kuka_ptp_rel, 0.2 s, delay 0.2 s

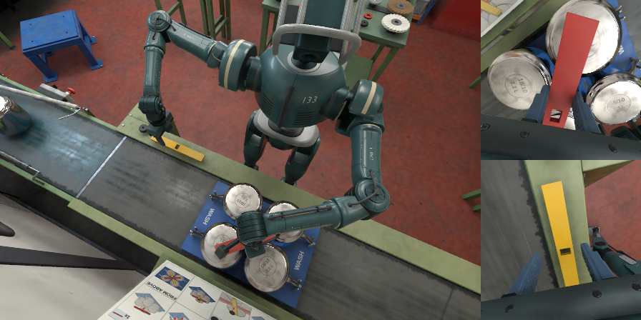R joints 45 102 -62 124 -92 71 -67, 292 -437 96, 0 0 -100, -100 -3 0, 62. L joints 96 15 -88 68 94 -96 8, 544 59 214, 0 1 -100, -72 -69 0, 35. Torso joints 499. Base. Camera 644 71 965, -40 -18 -90, -43 90 1

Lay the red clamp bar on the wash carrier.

L: PTP_REL {A1 -0.19, A2 0.23, A3 0.12, A4 1.42, A5 -0.08, A6 0.38, A7 1.39}
L: GRIP(25.4)
